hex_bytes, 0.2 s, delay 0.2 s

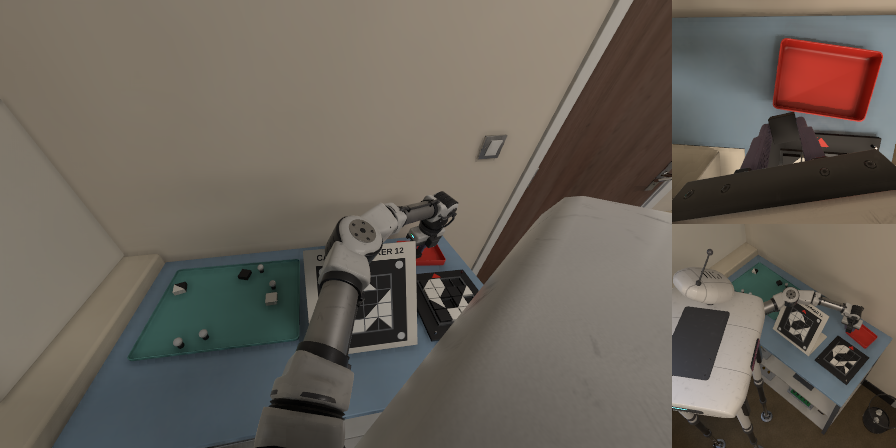R 288 564 589, -8 98 19, 92 0 38, 35. Base. Head -40 37. Camera 663, 0 60 80, 100 0 0

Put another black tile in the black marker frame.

61B9C480E7D57F791EFFA800800800800800
